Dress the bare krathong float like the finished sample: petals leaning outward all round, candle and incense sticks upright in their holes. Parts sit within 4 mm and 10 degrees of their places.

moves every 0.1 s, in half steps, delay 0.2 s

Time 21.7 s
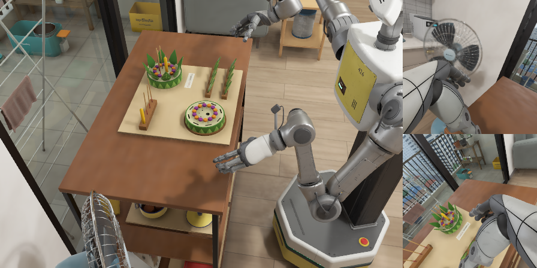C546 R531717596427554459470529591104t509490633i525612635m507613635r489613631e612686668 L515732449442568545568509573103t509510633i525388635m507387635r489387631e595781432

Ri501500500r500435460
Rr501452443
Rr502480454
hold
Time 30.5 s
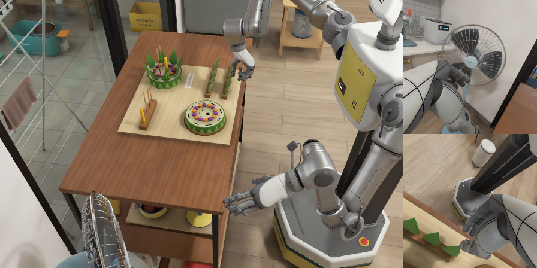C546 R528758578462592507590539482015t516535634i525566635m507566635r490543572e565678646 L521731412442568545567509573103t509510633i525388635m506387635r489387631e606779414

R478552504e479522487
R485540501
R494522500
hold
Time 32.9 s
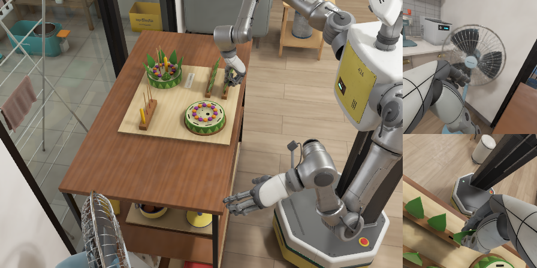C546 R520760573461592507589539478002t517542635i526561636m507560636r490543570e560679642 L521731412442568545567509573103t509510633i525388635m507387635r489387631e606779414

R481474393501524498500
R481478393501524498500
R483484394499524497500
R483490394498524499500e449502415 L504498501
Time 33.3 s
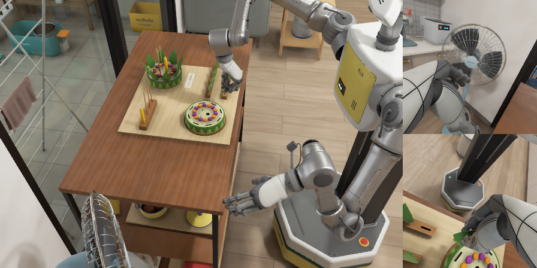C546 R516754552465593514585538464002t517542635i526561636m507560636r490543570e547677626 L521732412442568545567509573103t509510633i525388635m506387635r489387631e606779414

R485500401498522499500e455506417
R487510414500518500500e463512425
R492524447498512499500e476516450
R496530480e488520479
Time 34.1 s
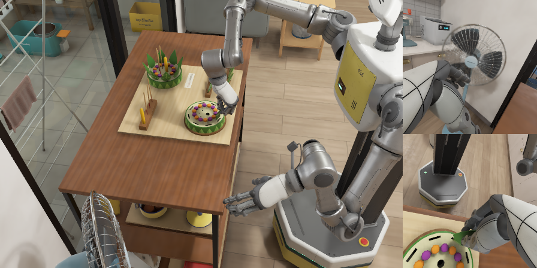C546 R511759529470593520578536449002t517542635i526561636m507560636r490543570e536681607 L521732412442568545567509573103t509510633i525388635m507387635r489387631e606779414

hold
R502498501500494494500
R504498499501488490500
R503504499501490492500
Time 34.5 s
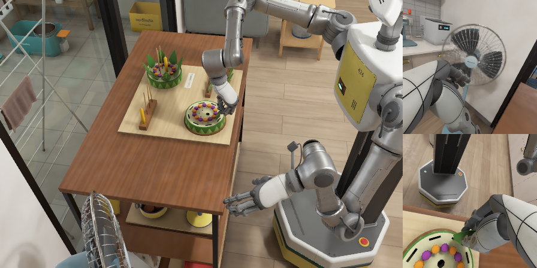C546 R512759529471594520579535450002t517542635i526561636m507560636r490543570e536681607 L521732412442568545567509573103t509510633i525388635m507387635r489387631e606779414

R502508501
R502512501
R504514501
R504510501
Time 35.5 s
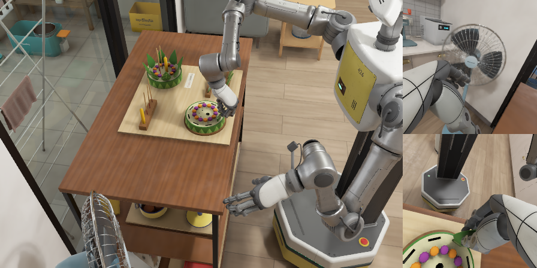C546 R512762529473595519582532454002t517542635i526561636m507560636r490543570e535684605 L521732412442568545568509573103t509510633i525388635m507387635r489387631e606779414

hold
hold
hold
R502508501
R504516501
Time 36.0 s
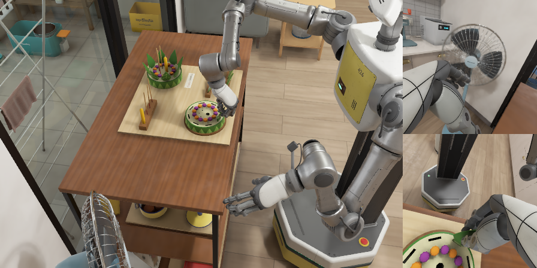C546 R512762529473595519582532454002t517542635i526561636m507560636r490543570e535684605 L521732412442568545568509573103t509510633i525388635m506387635r489387631e606779414

R504518501
R502514501t500502499
R502508501t500501500m500499500
Rt500499500i500501500m500501500
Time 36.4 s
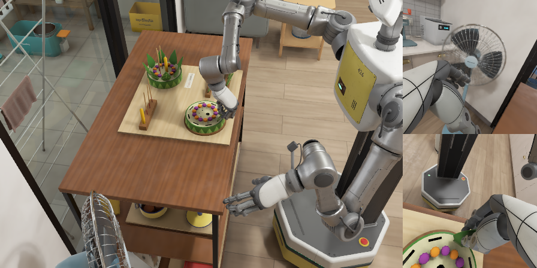C546 R512765529473595519582532454002t517542635i526561636m507560636r490543570e535686605 L521732412442568545568509573103t509510633i525388635m506387635r489387631e606779414

hold
Rt500499500i500502500m500501500
Rt500499500m500502500
Rt499497500i500503500m500503500
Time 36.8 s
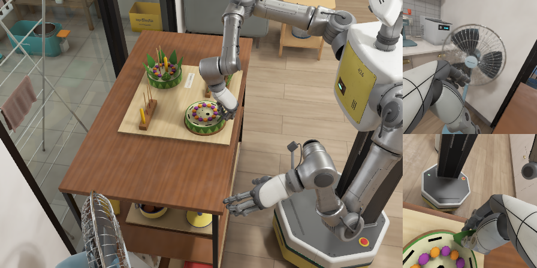C546 R512766529473595519582532454005t517541635i526562636m507561636r490543570e535686605 L521732412442568545568509573103t509510633i525388635m507387635r489387631e606779414

Rt499494500i500505500m500505500r500500501
Ri500503500
hold
hold
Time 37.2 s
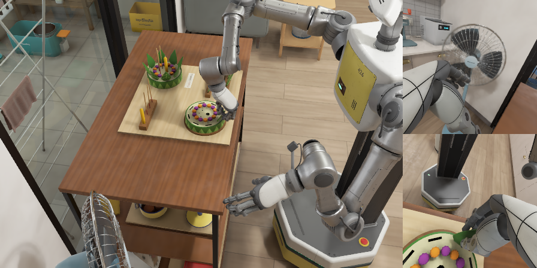C546 R512766529473595519582532454014t516536635i526566636m507566636r490543570e535686605 L521732412442568545568509573103t509510633i525388635m507387635r489387631e606779414

hold
R502494501m500500499r500500501
R507478498
R514458496
R517438499500498500500e506464500
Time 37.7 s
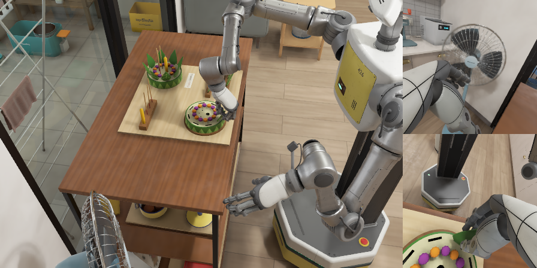C546 R512764528473595518582532454015t516535635i526566636m507566635r490543571e535685605 L521732412442568545568509573103t509510633i525388635m506387635r489387631e606779414

R518428510500496500500e512454508
R509444545501490503500
R499470584501486504500
R492492604501484503500
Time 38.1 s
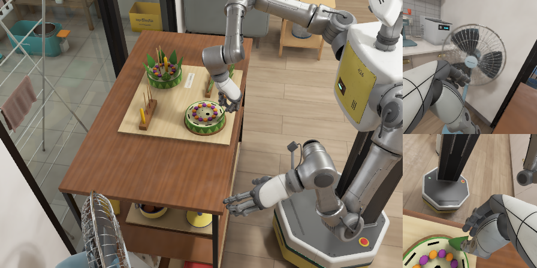C546 R515751531471594518584534457016t516535635i526566636m507566635r490543572e538677609 L521732411442568545568509573103t509510633i525388635m506387635r489387631e606779414

R489500608501482503500
R488504603501482504500e540500567
R489508601501482504500e541500563
R489510601501482504500e542504559
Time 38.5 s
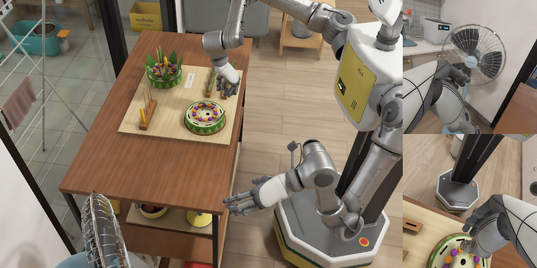C546 R513751553467593514587536467016t516535635i526566636m507566635r490543572e546677625 L521732412442568545568509573103t509510633i525388635m507387635r489387631e606779414

R489514601501482504500e541508555
R489518595501484503500e537510547
R487522582501486503500e530510537
R489526555501492503500
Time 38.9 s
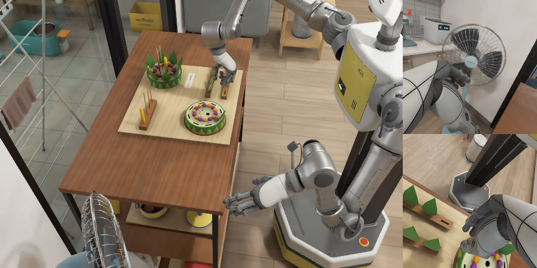C546 R510754573463592509590538479016t516535635i526566636m507566635r490543572e556678637 L521732412442568545568509573103t509510633i525388635m507387635r489387631e606779414

R493526529501496503500
R497516510
hold
hold
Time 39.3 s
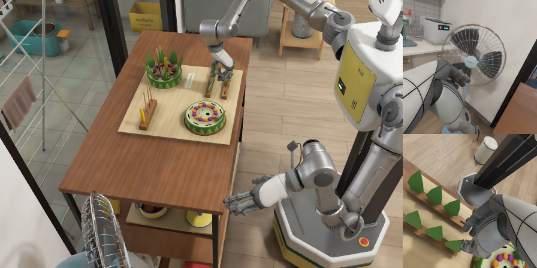C546 R508759581461592507590539483016t516535635i526566636m507566635r490543572e559680641 L521732412442568545568509573103t509510633i525388635m506387635r489387631e606779414

R503498499
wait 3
R503498499
hold
hold
R501498498
hold
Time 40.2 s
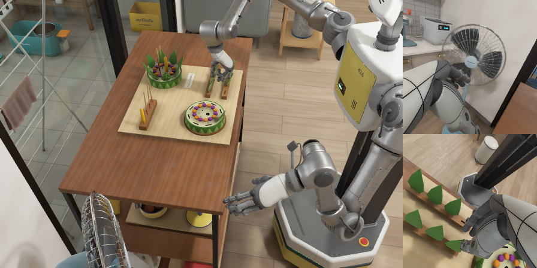C546 R508759581461592507590540483016t516535635i526566636m507566635r490543572e559680641 L521732412442568545568509573103t509510633i525388635m507387635r489387631e606779414

R498506499
R493520502
R488536505
R484544505
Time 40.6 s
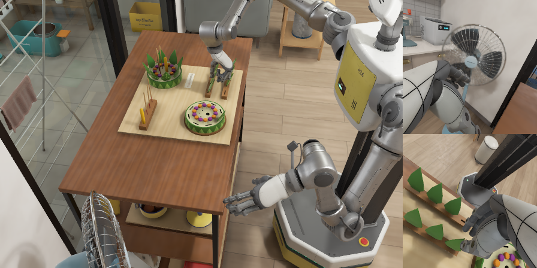C546 R507761581461592507590539483016t516535635i526566636m507566635r490543572e558681640 L521732412442568545567509573103t509510633i525388635m507387635r489387631e606779414

R482542503
R485532501
R494518500500498500500
R500506500
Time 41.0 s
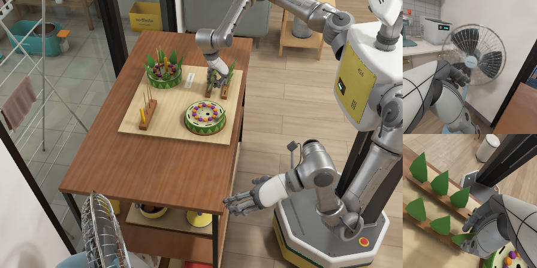C546 R503770582462592507590539483016t516535635i526566636m507566635r490543572e555686638 L521732412442568545567509573103t509510633i525388635m506387635r489387631e606779414

hold
hold
Rt501505500i500495500m500497501
Rt501507500i500494500m500496501
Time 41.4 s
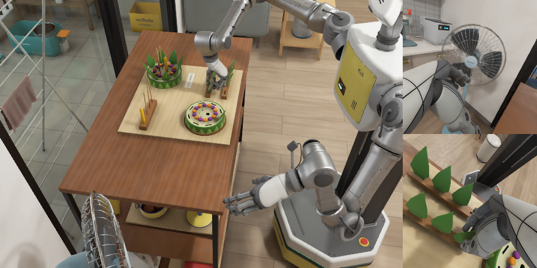C546 R503771582462592507591539483016t516535635i526566636m507566635r490543572e555687638 L521732412442568545567509573103t509510633i525388635m506387635r489387631e606779414

Ri500493500m500495500
Rt501506499i500493499m500494499
Rt501506499i500494499m500494499
Rt500501500i499499500m500495500
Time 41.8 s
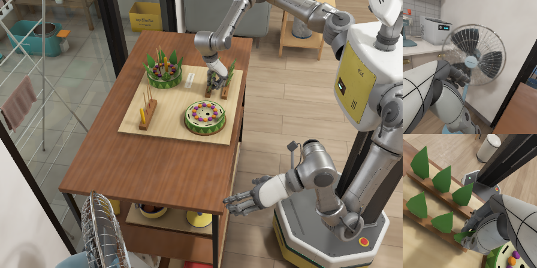C546 R502771582462592507591539483003t517541635i526559636m507561635r490543572e555687638 L521732412442568545568509573103t509510633i525388635m506387635r489387631e606779414

Rt500503499i499498499m500500499r500500499
hold
Rr500500498
hold
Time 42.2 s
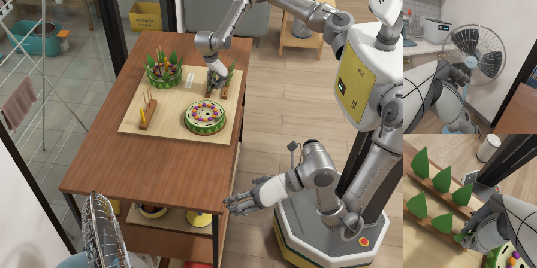C546 R503771582462592507591539483003t517540635i526558636m507560635r490543571e555687638 L521732412442568545568509573103t509510633i525388635m506387635r489387631e606779414

hold
R502476501499502502500
R503452497499500502500
R510436476500494500500e495470488
R520436450501486498500e486468477
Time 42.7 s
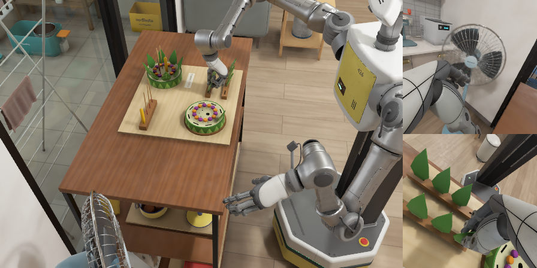C546 R502766582461592507590540483003t517541635i526559636m507560635r490543570e556685639 L521732412442568545568509573103t509510633i525388635m506387635r489387631e606779414

R527448422501478498500e472478462
R533464408499472497500e464488453
R536474400499470496500
R536482400501470496500
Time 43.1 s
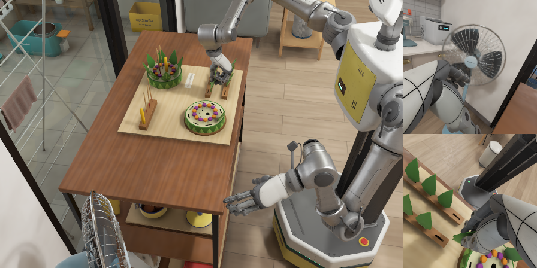C546 R507756567461592501592539496003t517541635i526559636m507560635r490543570e551679633 L521732412442568545567509573103t509510633i525388635m506387635r489387631e606779414

R534496406501470498500
R530508417499474497500
R521522448499484497500e473512458
R511530478
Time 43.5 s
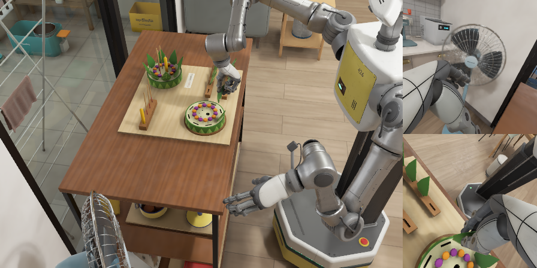C546 R514755547464593494592537516003t517541635i526559636m507560635r490543570e543680620 L521732412442568545567509573103t509510633i525388635m506387635r489387631e606779414

R503522497
hold
hold
hold
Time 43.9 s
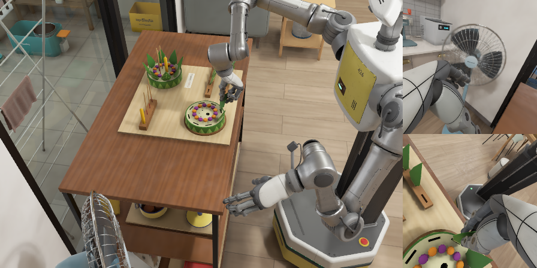C546 R515759544465593493591536518002t517541635i526559636m507560635r490543570e541682617 L521732412442568545568509573103t509510633i525388635m506387635r489387631e606779414

R501500503496502499500
R501502503492506498500
R501502503
R501504503
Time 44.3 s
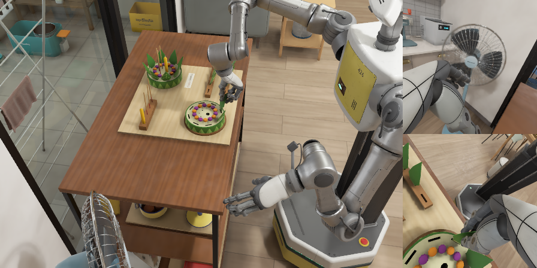C546 R515759544465593491592536516002t517541635i526559636m507560635r490543570e541683619 L521732412442568545567509573103t509510633i525388635m506387635r489387631e606779414

R502510501
R503514499
R502510501
hold
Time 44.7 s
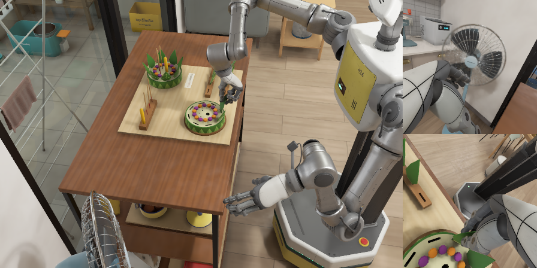C546 R515762544465593490592536515002t517541635i526559636m507560635r490543570e541684619 L521732412442568545567509573103t509510633i525388635m506387635r489387631e606779414

hold
hold
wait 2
R502508501
R502516501
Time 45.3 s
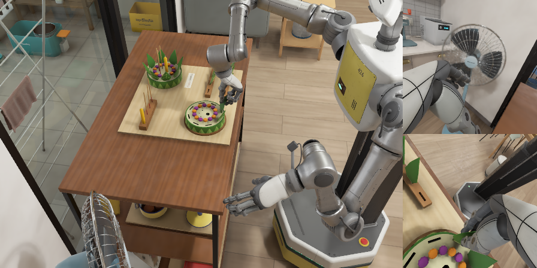C546 R515762545465593490592536515002t517541635i526559636m507560635r490543570e541684619 L521732412442568545568509573103t509510633i525388635m507387635r489387631e606779414

R502518501
R502514501t500502499i500499500
R502508501t500501500
Rt500499500i500501500m500501500
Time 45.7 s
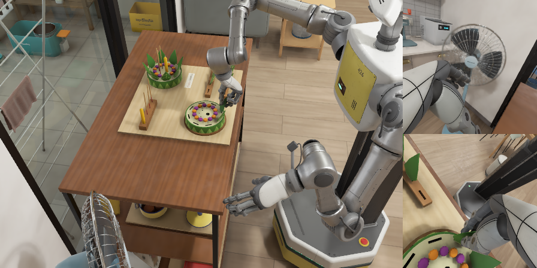C546 R515766545465593490592536515003t517541635i526559636m507560635r490543570e541686619 L521732412442568545568509573103t509510633i525388635m507387635r489387631e606779414

hold
Rt500499500m500502500
Rt500499500i500501500
Rt499497500i500504500m500503500
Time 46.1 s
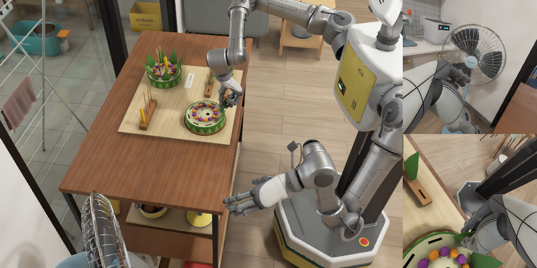C546 R515766545465593490592536515005t517540635i526560636m507562635r490543570e541687619 L521732412442568545568509573103t509510633i525388635m506387635r489387631e606779414

Rt499495500i500507500m500505501r500500501
Rm500504500
Ri499503500m500502500
Rr500500501
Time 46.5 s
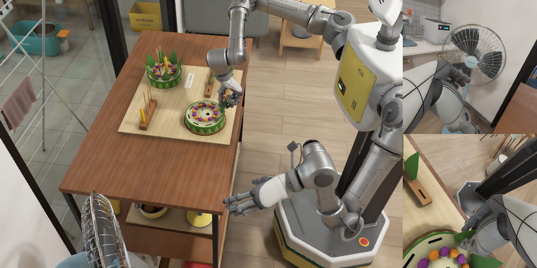C546 R515766545465593490592536515015t516535635i526566636m507566635r490543570e541687619 L521732412442568545568509573103t509510633i525388635m507387635r489387631e606779414

Rt500500499
R504496501
R510478501
R519456506
R526434517500504500500
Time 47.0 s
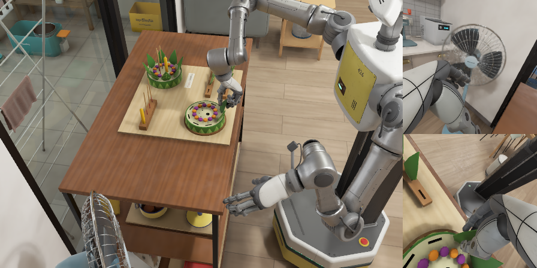C546 R515765545465593490592536515016t516535634i525566636m507567635r490543571e541686619 L521732412442568545568509573103t509510633i525388635m507387635r489387631e606779414

R530428531500506500500e528452530
R529446560502512501500
R529472587502520501500
R527494601502524501500
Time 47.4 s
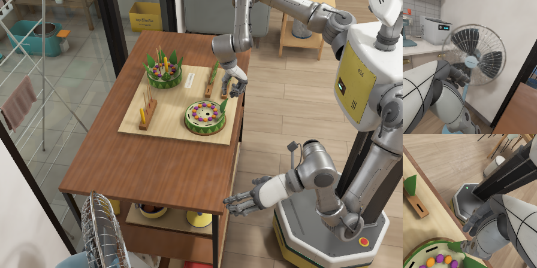C546 R521752551464593492592537510016t516535634i525566636m507567635r490543571e548677627 L521732412442568545568509573103t509510633i525388635m507387635r489387631e606779414

R526502605503524503500
R524508602503522503500
R523510600504522501500
R520518595504522501500
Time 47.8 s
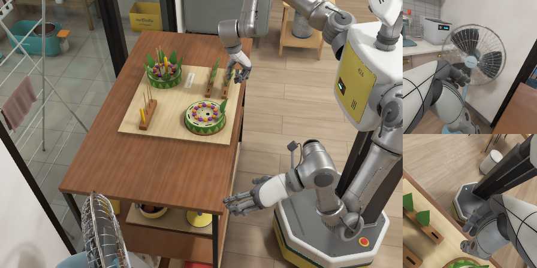C546 R526752573462592500592538495016t516535634i525566636m507567635r490543571e563676644 L521732412442568545568509573103t509510633i525388635m507387635r489387631e606779414

R516524583504520501500e556498541
R508528555502514501500
R502526528502508501500
R499518510
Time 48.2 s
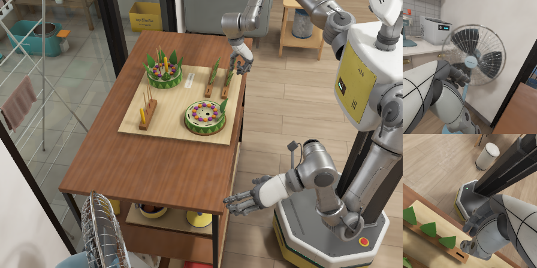C546 R529757590461592506590539483016t516535634i525566636m507567635r490543571e575676653 L521731412442568545568509573103t509510633i525388635m507387635r489387631e606779414

hold
hold
hold
hold
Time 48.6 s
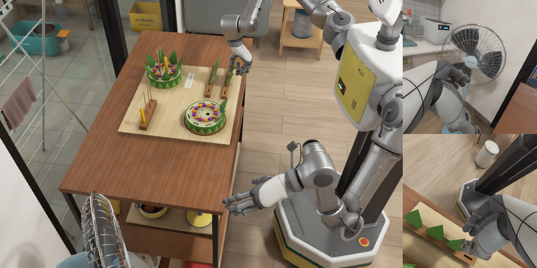C546 R528759592461592508590539482016t516535634i525566636m507567635r490543571e576677653 L521732412442568545568509573103t509510633i525388635m506387635r489387631e606779414

R496514501
R489530503
R484540503498498499500
R482542503
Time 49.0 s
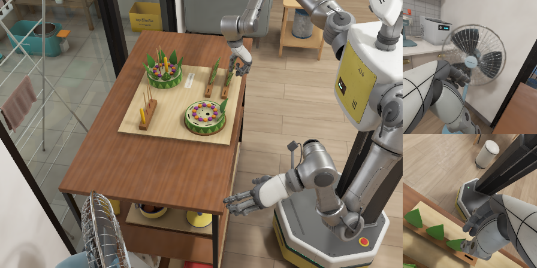C546 R527762592461592508590539482016t516535634i525566636m507567635r490543571e574678653 L521732412442568545567509573103t509510633i525388635m507387635r489387631e606779414

R484536503
R491526501
R497514501
hold
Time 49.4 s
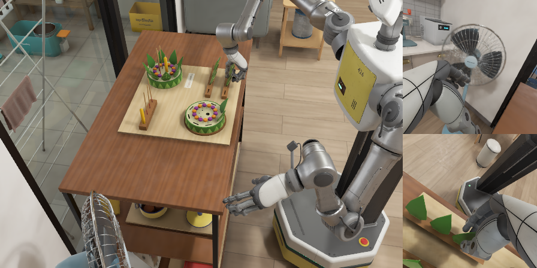C546 R524770593462592506591539483016t516535634i525566636m507567635r490543571e571682651 L521732412442568545568509573103t509510633i525388635m507387635r489387631e606779414

hold
Rt500501500i500497499m500498500
Rt501504500i500494499m500495500
Ri500495500
Rt501504500i500496500m500495500
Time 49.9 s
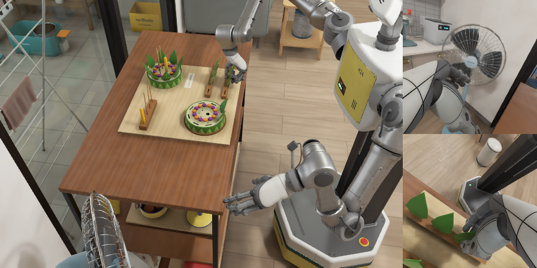C546 R524771593462592506591539483014t516535634i525565635m507566635r490543571e571683651 L521732412442568545567509573103t509510633i525388635m507387635r489387631e606779414

Rt500503500i500496500m500495500
Rt500503500i500495500m500495500
Rt500499500i500496500m499500500
Rt500501500i500501500m499499500
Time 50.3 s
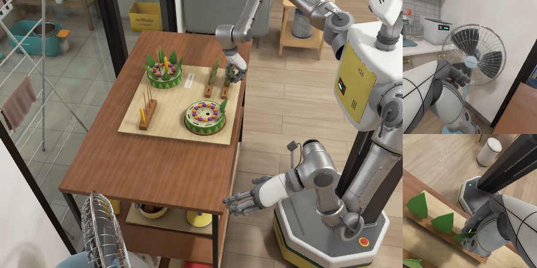C546 R524771593462592506591539483004t517539634i525559635m507559636r490543571e571683651 L521732412442568545568509573103t509510633i525388635m506387635r489387631e606779414

Rm500499499r500500499
Rt500503500i500501500
Ri500499500
hold
